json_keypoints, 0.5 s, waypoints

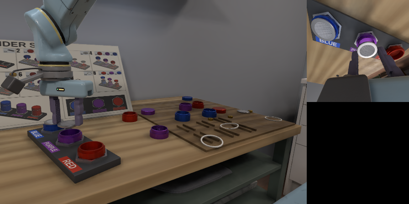R 550 384 70, -1 1 -100, -67 -75 0, 43. Base. Camera 73 430 206, 83 -51 -21, -52 -85 2
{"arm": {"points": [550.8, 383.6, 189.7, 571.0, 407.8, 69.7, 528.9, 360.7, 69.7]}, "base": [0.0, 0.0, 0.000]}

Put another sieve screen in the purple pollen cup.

{"arm": {"points": [549.2, 382.8, 171.9, 575.4, 412.2, 52.0, 523.1, 353.9, 51.8]}, "base": [0.0, -0.1, 0.000]}
